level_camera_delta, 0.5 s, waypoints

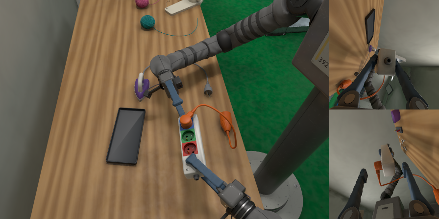R 49 671 494, 29 -6 -96, 27 96 2, 110. L 78 679 312, -65 8 76, -22 -97 -9, 41. Camera 845, -1 80 60, 100 1 0

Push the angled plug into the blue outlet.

R515495455500500500500 L500500500502500500490
